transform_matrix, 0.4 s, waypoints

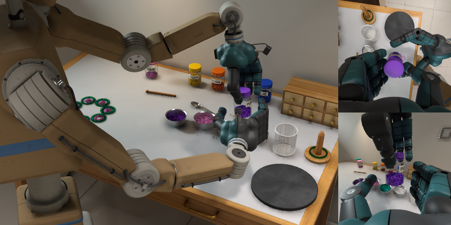R 675 101 235, 46 89 -3, 89 -46 6, 103, tips 0 -67 181, 43 62 184, 14 62 184, -14 62 184, -43 62 184. L 682 133 299, 10 -22 -97, -65 -76 11, 43, tips 0 36 179, 43 -33 183, 14 -33 183, -14 -33 183, -43 -33 183. Camera 56 -1201 1228, 22 79 -57, 96 -28 -2
right matrix: -0.042 0.887 0.460 0.675 0.056 -0.457 0.887 0.101 0.998 0.063 -0.030 0.235; gripper: 0.103; thumb: 0.000 -0.067 0.181; index: 0.043 0.062 0.184; middle: 0.014 0.062 0.184; ring: -0.014 0.062 0.184; little: -0.043 0.062 0.184
left matrix: 0.757 -0.646 0.100 0.682 -0.615 -0.756 -0.222 0.133 0.219 0.106 -0.970 0.299; gripper: 0.043; thumb: 0.000 0.036 0.179; index: 0.043 -0.033 0.183; middle: 0.014 -0.033 0.183; ring: -0.014 -0.033 0.183; little: -0.043 -0.033 0.183

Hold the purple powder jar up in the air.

right matrix: -0.040 0.886 0.462 0.679 0.058 -0.459 0.886 0.110 0.997 0.063 -0.033 0.235; gripper: 0.071; thumb: 0.000 -0.051 0.181; index: 0.043 0.044 0.184; middle: 0.014 0.044 0.184; ring: -0.014 0.044 0.184; little: -0.043 0.044 0.184
left matrix: 0.757 -0.646 0.100 0.682 -0.616 -0.756 -0.221 0.133 0.218 0.106 -0.970 0.300; gripper: 0.028; thumb: 0.000 0.010 0.172; index: 0.043 -0.021 0.180; middle: 0.014 -0.020 0.180; ring: -0.014 -0.020 0.180; little: -0.043 -0.021 0.180
